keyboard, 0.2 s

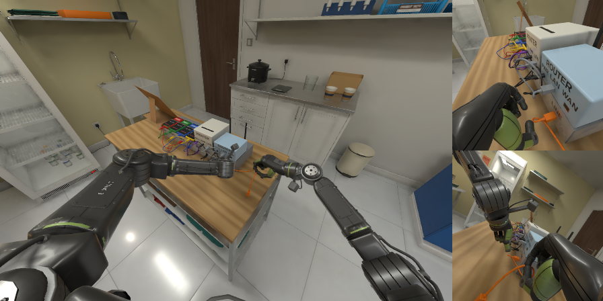R 131 497 460, -53 81 26, -58 -57 59, 0, tips 18 38 105, 20 48 108, 7 46 62, -10 44 55, -22 42 51. L -28 564 551, 29 84 45, 83 2 -56, 11, tips 18 -29 106, 17 -66 108, 7 -44 74, -10 -40 66, -21 -39 60. Base. Head 16 39. Camera 628, 0 63 77, 100 0 0

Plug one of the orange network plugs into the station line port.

L> a1 s1
